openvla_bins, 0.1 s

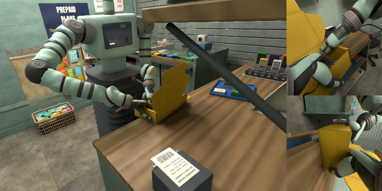R 36 98 770, 64 75 -13, 66 -46 60, 12, tips 13 34 103, 18 60 105, 4 59 105. L 6 69 870, -32 92 24, -46 -37 81, 40, tips 12 -14 105, 17 -67 106, 4 -66 104. Base. Camera 1311, -6 -90 -43

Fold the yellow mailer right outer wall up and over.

128 128 128 128 128 128 41 128 124 129 128 130 128 128 129 128 128 128 128 128 128 128 120 128 128 128 128 128 128 128 128 128 128 128 128
